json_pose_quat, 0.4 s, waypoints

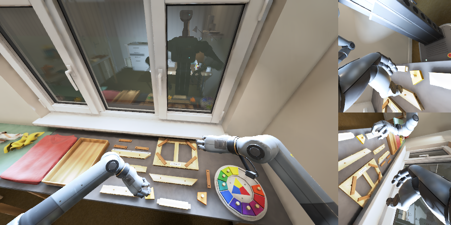R 458 -182 309, 64 -6 -76, 10 99 1, 43, tips 17 17 123, 26 77 125, 6 77 124, -13 41 66. L 344 131 125, 30 -36 -88, 78 63 1, 42, tips 17 -18 123, 26 -76 125, 6 -76 124, -13 -40 66. Base. Camera 136 1 770, 78 1 -63, 1 -100 0
{"right": {"position": [0.458, -0.182, 0.309], "rotation": [0.343, 0.051, 0.938, -0.014], "gripper": 0.043, "thumb": [0.017, 0.017, 0.123], "index": [0.026, 0.077, 0.125], "middle": [0.006, 0.077, 0.124], "ring": [-0.013, 0.041, 0.066]}, "left": {"position": [0.344, 0.131, 0.125], "rotation": [0.219, 0.421, 0.874, -0.100], "gripper": 0.042, "thumb": [0.017, -0.018, 0.123], "index": [0.026, -0.076, 0.125], "middle": [0.006, -0.076, 0.124], "ring": [-0.013, -0.040, 0.066]}, "base": [0.000, 0.000, 0.000]}

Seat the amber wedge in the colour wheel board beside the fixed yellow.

{"right": {"index": [0.026, 0.076, 0.125], "ring": [-0.013, 0.041, 0.067]}, "left": {"position": [0.320, 0.123, 0.074], "rotation": [0.255, 0.477, 0.827, -0.155], "thumb": [0.017, -0.017, 0.123], "ring": [-0.013, -0.040, 0.067]}}
